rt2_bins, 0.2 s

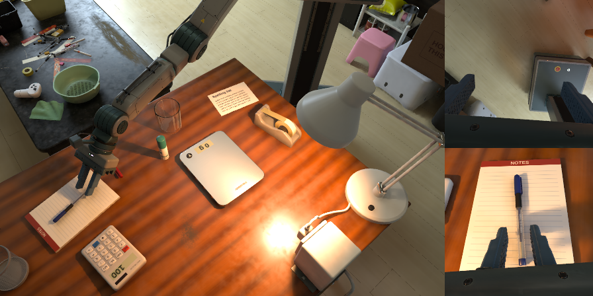R 800 -685 794, 64 -35 -68, -48 -87 -1, 28. L 451 377 1079, 0 0 -100, 0 -100 0, 110. Camera 1207 -254 1641, -57 -7 -82, -12 99 0

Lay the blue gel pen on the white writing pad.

0 120 132 155 128 128 128 191 128 128 128 128 128 128 0
